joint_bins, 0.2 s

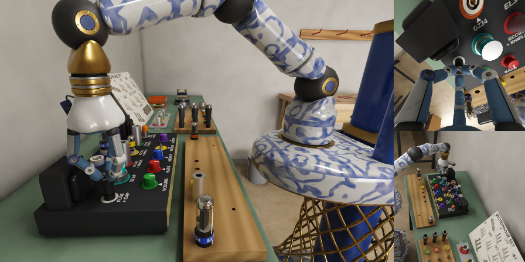R joints -8 50 29 67 -24 69 -169, 592 231 119, 0 -1 -100, -90 -44 1, 12, tips 0 -14 147, 12 7 146, -12 7 147. Torso joints 555. Base. Camera 435 577 318, -5 -95 -32, -100 5 1

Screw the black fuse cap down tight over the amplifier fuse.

129 130 129 130 127 125 122 22 128 128 128 128 128 128 128 128 128 128 128 128 128
